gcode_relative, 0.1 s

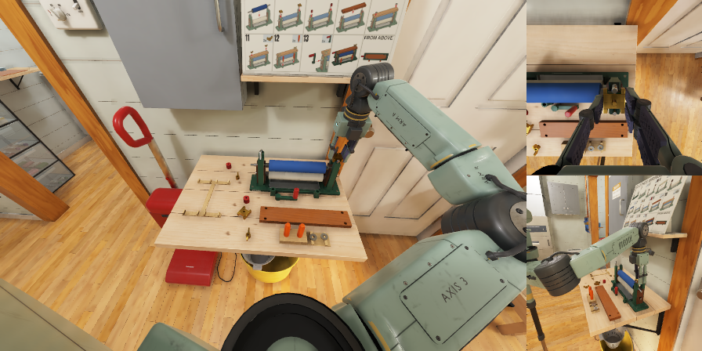R 791 -34 171, 12 4 -99, 29 -96 0, 33. Base. Head 21 43. Camera 233 30 540, 68 26 -69, 36 -93 0

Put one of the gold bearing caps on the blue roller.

G91 G1 X0.1 Y0.0 Z-4.6 A0.0 B0.0 C0.0 S25.6
